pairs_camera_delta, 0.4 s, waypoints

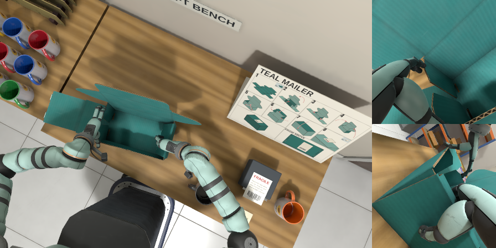R -73 66 1022, -8 -19 98, -95 -29 -13, 28, tips 13 20 104, 17 61 105, 4 61 104. L -315 13 994, 1 6 100, -11 99 -5, 81, tips 12 31 89, 18 -110 89, 3 -110 91. Base. Camera 1090, -1 -11 -99

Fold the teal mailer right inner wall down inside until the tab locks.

R: position x=+5 y=+1 z=+5 rotation rx=-1.8 ry=+5.8 rz=-0.6 grip=-28 thumb thumb_x=+2 thumb_y=+20 thumb_z=-5 index index_x=+0 index_y=-12 index_z=-2 middle middle_x=+0 middle_y=-9 middle_z=-2 | L: position x=-1 y=+1 z=+9 rotation rx=-0.4 ry=-0.2 rz=+0.1 thumb thumb_x=+0 thumb_y=+0 thumb_z=+0 index index_x=+1 index_y=+8 index_z=+6 middle middle_x=+0 middle_y=+1 middle_z=+1 | base forward=+0 left=+0 turn_left=+0.0
